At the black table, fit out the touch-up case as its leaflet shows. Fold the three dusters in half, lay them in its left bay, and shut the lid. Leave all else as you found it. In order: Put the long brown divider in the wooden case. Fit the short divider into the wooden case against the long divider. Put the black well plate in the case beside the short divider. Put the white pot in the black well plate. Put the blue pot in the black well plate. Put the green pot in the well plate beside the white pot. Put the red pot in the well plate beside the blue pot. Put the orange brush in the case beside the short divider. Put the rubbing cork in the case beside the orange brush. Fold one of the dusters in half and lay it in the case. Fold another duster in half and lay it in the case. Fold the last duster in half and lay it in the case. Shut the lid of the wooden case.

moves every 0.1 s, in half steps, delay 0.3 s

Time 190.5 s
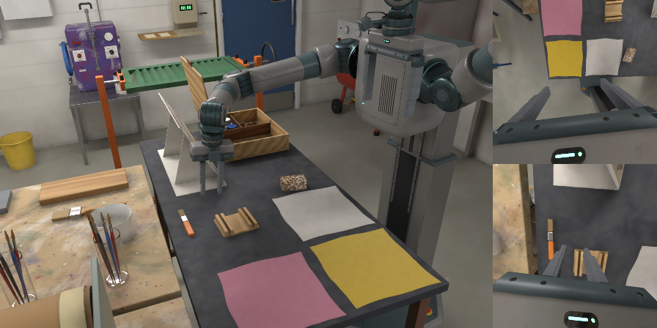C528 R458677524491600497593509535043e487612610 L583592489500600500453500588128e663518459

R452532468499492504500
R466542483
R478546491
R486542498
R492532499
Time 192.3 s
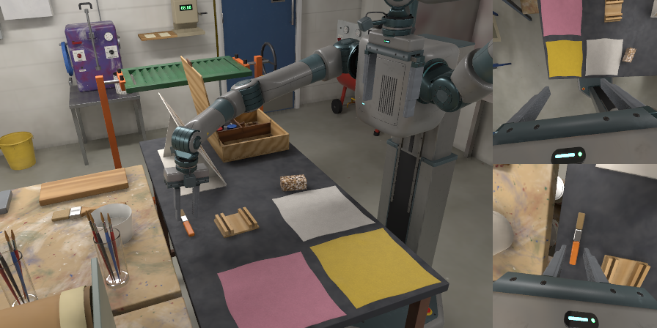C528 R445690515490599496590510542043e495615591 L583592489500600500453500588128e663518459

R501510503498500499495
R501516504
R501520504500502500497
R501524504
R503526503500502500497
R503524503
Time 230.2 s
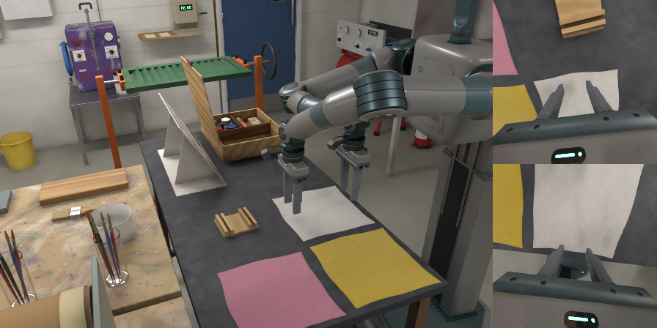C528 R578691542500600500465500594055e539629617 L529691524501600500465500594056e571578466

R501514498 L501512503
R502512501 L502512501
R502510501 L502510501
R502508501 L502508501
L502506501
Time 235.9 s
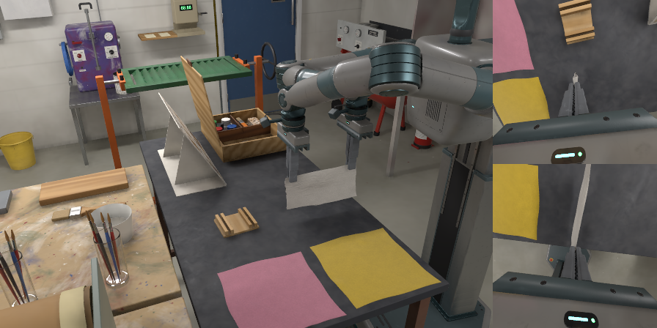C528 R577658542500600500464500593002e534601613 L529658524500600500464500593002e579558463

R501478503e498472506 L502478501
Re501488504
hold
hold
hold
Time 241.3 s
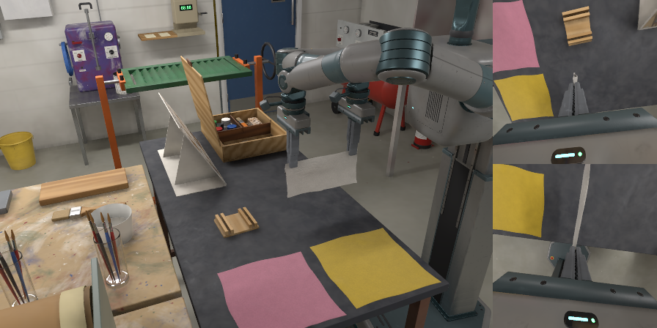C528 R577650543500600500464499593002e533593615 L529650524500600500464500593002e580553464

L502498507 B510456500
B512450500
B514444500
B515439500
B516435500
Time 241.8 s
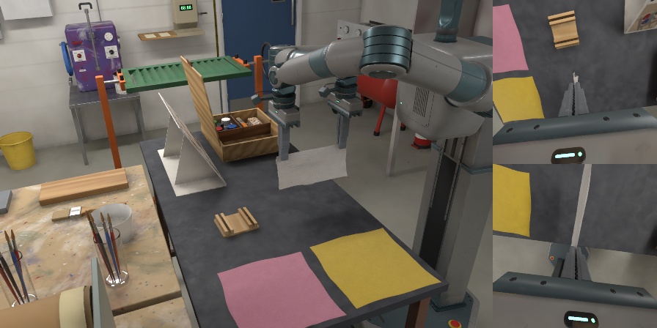C528 R568650562500600500464500593002e524593634 L519650543500600500464500593002e571553483

B516432500
B517430500
B517429500
B517429500
B517430500
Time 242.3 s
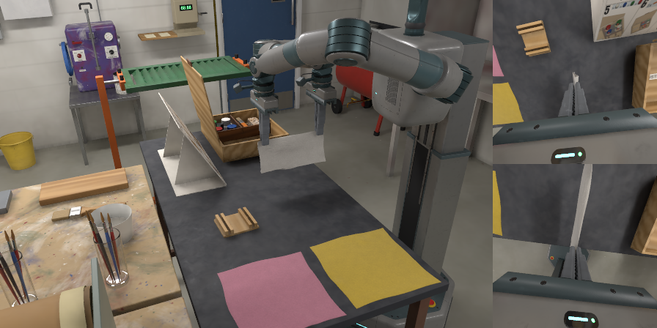C528 R553650590500600500464500593002e509593665 L505650571500600500464500593002e556553514

B516432500
B516436500
B514440500
B513445500
B512451500
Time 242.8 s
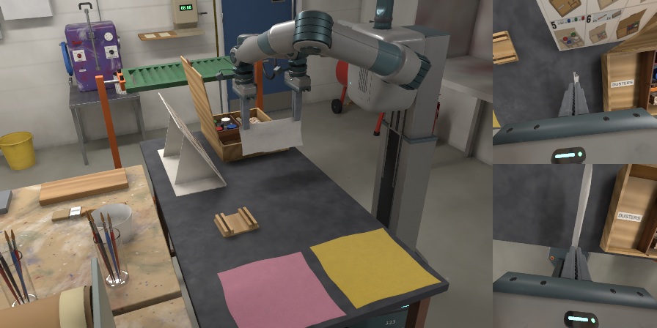C528 R537650624500600500464500593002e492593698 L488650605500600500464500593002e539553547

B510459500
B508466500
B506474500
B505482500
B502491500
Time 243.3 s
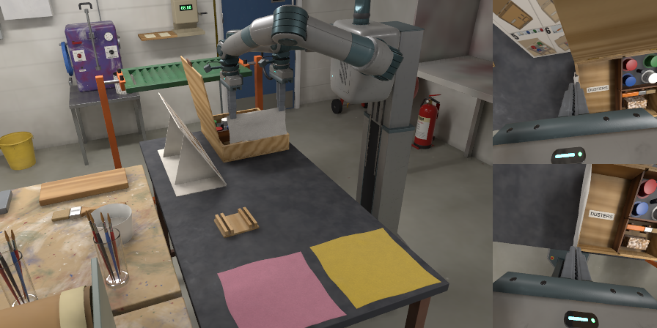C528 R524650648500600500464500593002e481593720 L476650629500600500464500593002e528553569

hold
hold
hold
hold
hold
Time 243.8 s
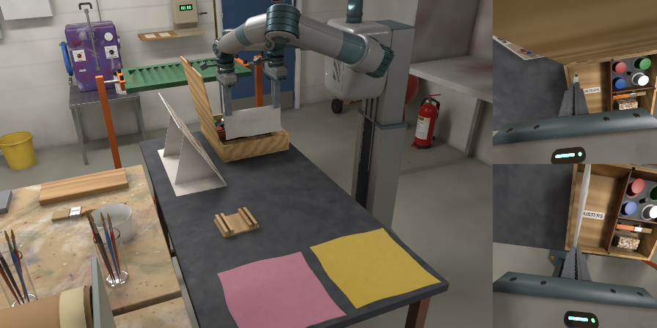C528 R522650654500600500464500593002e479593724 L473650635500600500464500593002e526553574

hold
hold
hold
hold
hold
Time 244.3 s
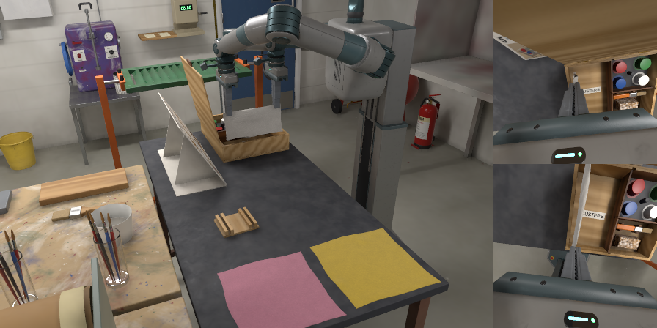C528 R522650654500600500464500593002e478593724 L473650635500600500464500593002e526553574

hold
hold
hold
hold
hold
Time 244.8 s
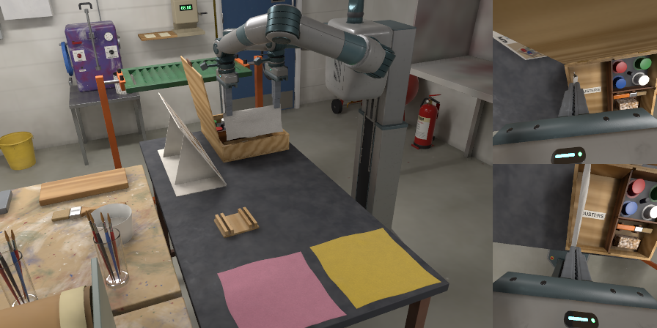C528 R522650653500600500464500593002e479593724 L473650635500600500464500593002e526553574

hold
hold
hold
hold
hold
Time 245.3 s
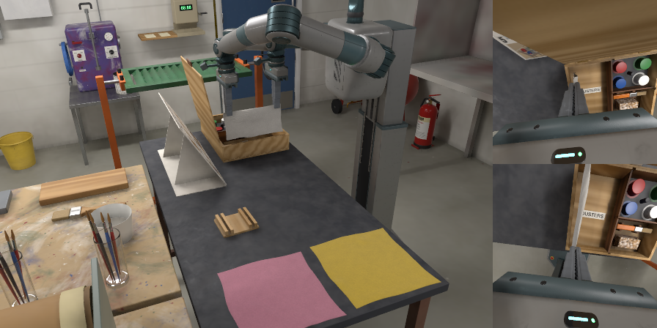C528 R522650653500600500464500593002e479593724 L473650635500600500464500593002e526553574

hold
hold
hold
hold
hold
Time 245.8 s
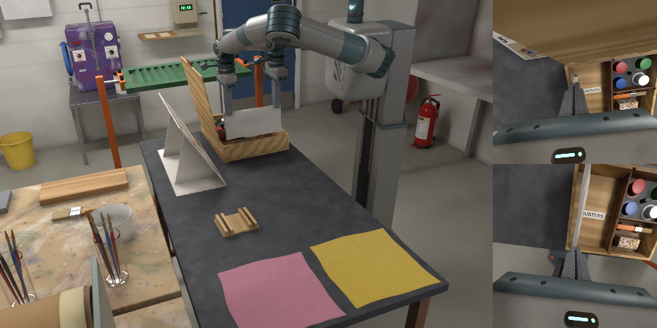C528 R522650653500600500464500593002e479593724 L473650635500600500464500593002e526553574

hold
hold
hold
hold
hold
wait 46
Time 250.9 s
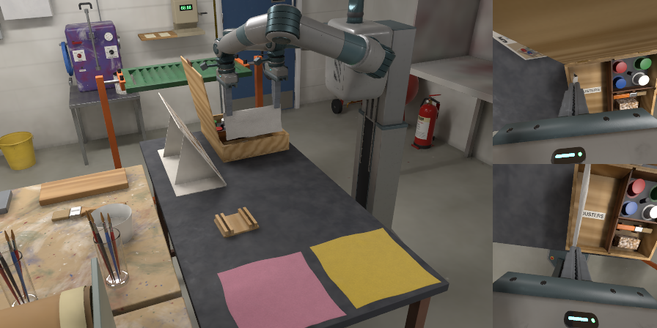C528 R522650653500600500464500593002e479593724 L473650635500600500464500593002e526553574

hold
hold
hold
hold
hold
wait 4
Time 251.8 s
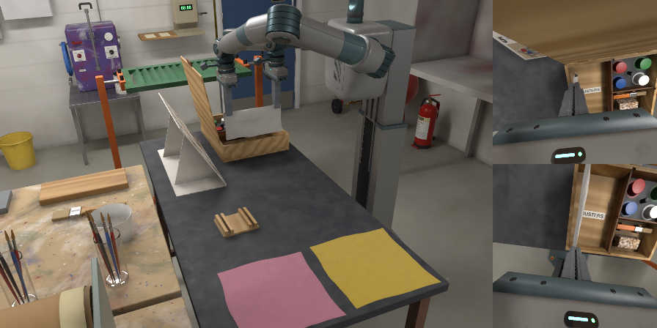C528 R522650653500600500464500593002e479593724 L473650635500600500464500593002e526553574

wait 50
R503506499 L503506499
R503516497 L503516497
R504528495 L504530493
R502538492 L503538490
R503544490 L504544489
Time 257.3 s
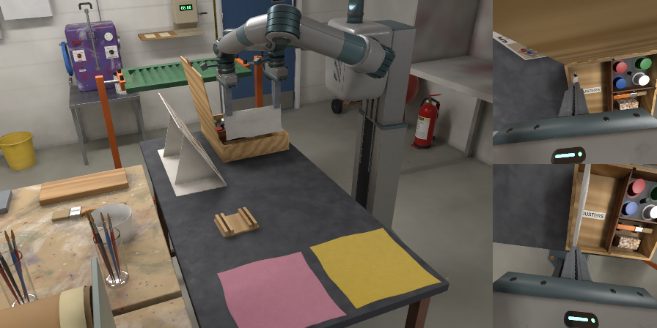C528 R522651653500600500464500593002e479594724 L474651634500600500464500593002e526554573

R503546490500498500500 L503546490
R504544495 L502546492
R503542499 L503544499
R498538506 L498538506e486520512
R496534513 L497534516e481522519
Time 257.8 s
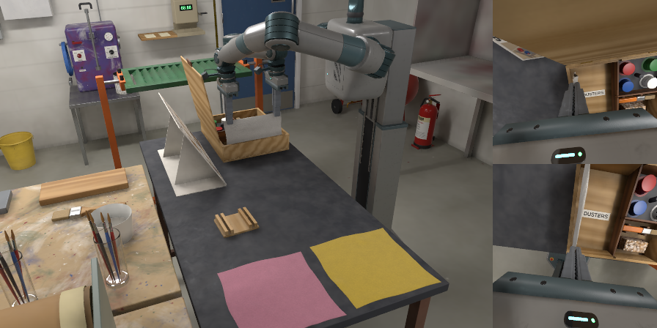C528 R522660651500600501463499593002e479600723 L474660632500600500464500593002e524559572

R493528523 L493528523e479520525
R493524529 L493524529
R492522533 L490520530
R490520532 L490520532
R490520532 L490518532
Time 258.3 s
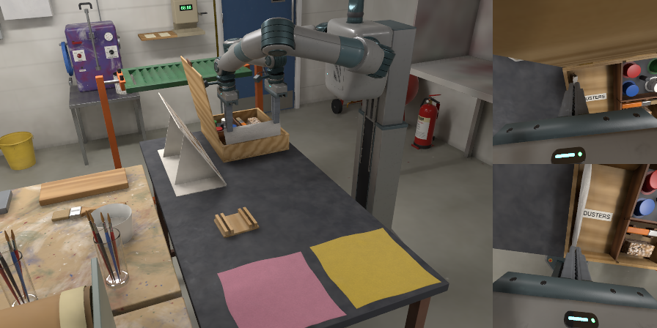C528 R521668654500600500463500593002e479605726 L472668635500600500464500593002e521563575

R490520530 L490520530
R490524530 L490524530
R490528530 L490528530
R490530530 L490530530
R490530530 L490530530
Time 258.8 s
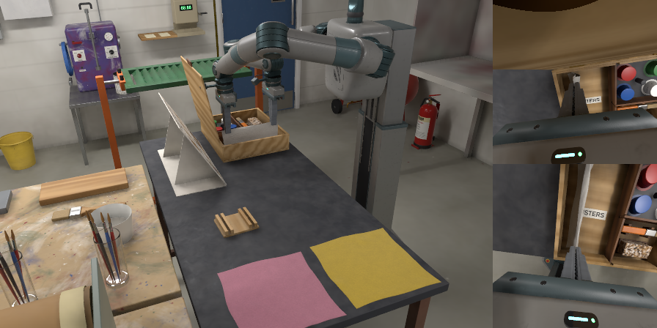C528 R518673661500600500463500593002e479609734 L470673641500600500464500593002e517567581

R491530529 L491530529
R493532529 L491530529
R491532529 L491530529
R491530529 L491532529
R491530529 L491530529
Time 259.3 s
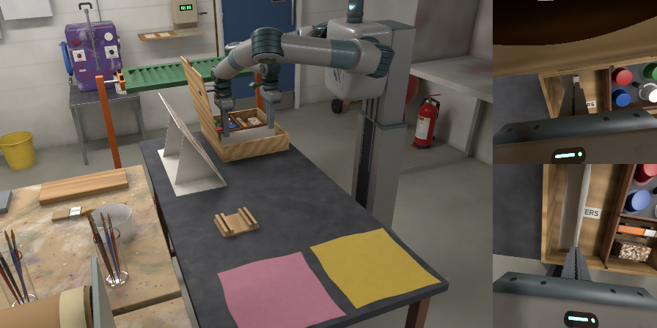C528 R516680668500600500463500593002e479613742 L467680648500600500464500593002e513573587

R491532529 L491530527e485528535
R491532529 L493532529e487526536
R491530529 L491530529
R493530527 L491530529
R491530527 L491530527
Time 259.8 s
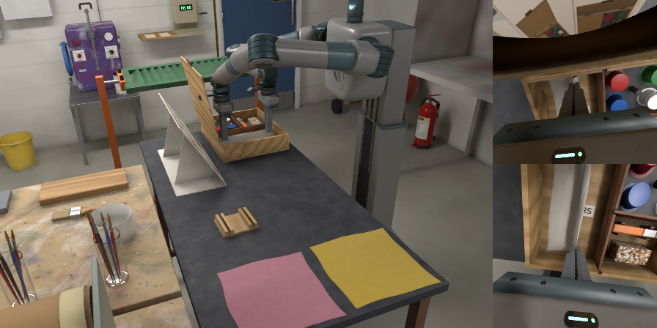C528 R513687673500600500463500593002e481618750 L465687654500600500464500593002e510578594

R493526523 L493526523
R494520519 L495520517
R498512512 L499512510
L503506505
hold
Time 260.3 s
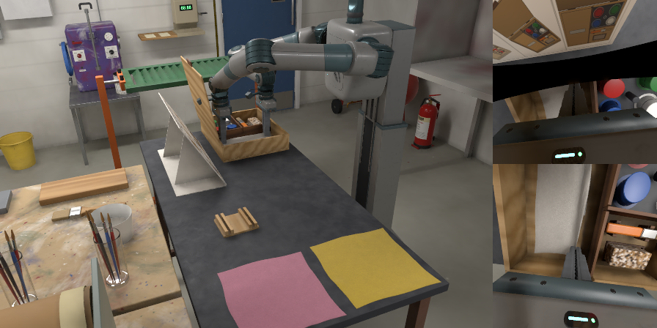C528 R511693679500600500463500593002e482621757 L463693659500600500464500593002e508583600

hold
hold
hold
R503498497
hold
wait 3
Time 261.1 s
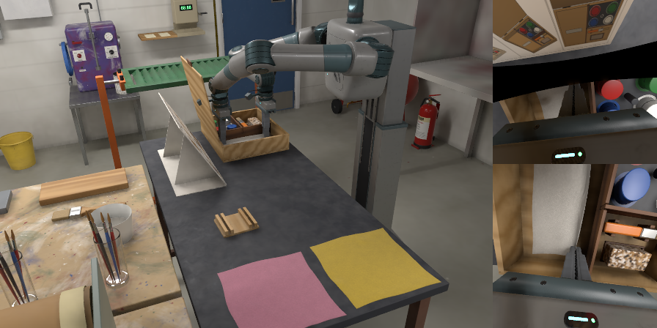C528 R511694679500600500463500593002e483621758 L463694660500600500464500593002e507584601

R503500499500500500518 L503500499500498500518
hold
hold
hold
hold
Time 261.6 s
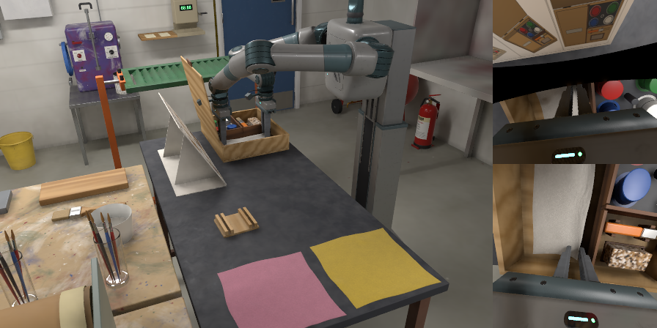C528 R511694679500600500463500593020e483621758 L463694660500600500463500593020e507584601

hold
R502494501 L502492501
R502486501 L502484501
R500474500 L502472501
R502462501 L502462501
R503456499 L503456499
R504452495 L504454495
R507452483500500500510 L507452483500500500510
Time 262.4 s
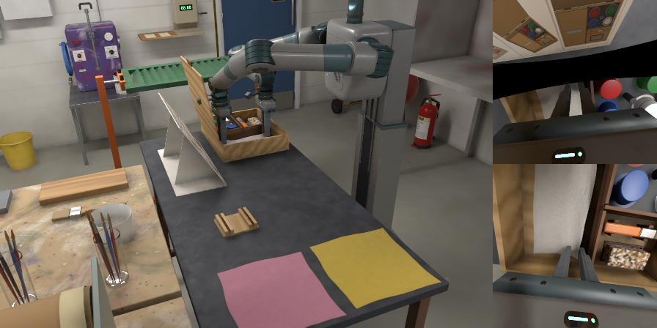C528 R511690679500600500463500593020e482619758 L463690660500600500463500593020e508582600

R515450467 L515450467
R521446446500500500514 L523446447500500500513
R531440430 L529438429e530448434
R533438422500500500509 L531438422500500500509
R531442428 L530442426
